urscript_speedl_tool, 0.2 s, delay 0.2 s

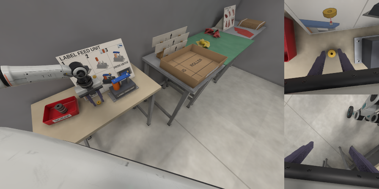R 546 202 58, 0 100 0, -97 0 24, 128. L -293 526 360, 0 100 0, 77 0 64, 44. Camera 545, 0 78 63, 100 0 0

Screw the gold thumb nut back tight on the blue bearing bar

speedl(in_tool([0.000, 0.000, 0.000, 0.00, 0.00, 0.00]), a=5) # right
rq_move(0) # right
speedl(in_tool([-0.001, -0.001, 0.002, 0.00, 0.00, 0.00]), a=5) # left
rq_move(247) # left
